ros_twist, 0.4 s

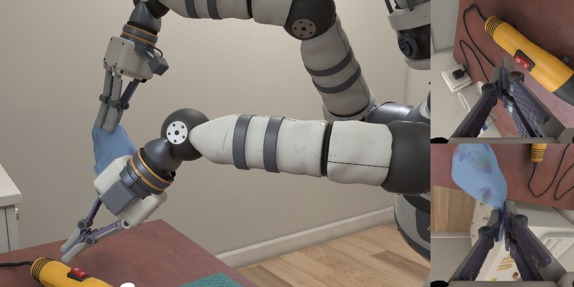R 509 -385 997, 35 -13 -93, 90 32 29, 5. L 634 -198 854, 57 -43 -70, -46 54 -71, 0. Camera 790 442 1130, -51 -84 -20, -85 52 -1

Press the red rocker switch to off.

right_twist: {linear: {x: 0.000, y: 0.000, z: 0.000}, angular: {x: 0.00, y: 0.00, z: 0.00}}
right_gripper: {position: 0.000}
left_twist: {linear: {x: 0.003, y: -0.004, z: -0.013}, angular: {x: 0.00, y: 0.00, z: 0.00}}
left_gripper: {position: 0.000}
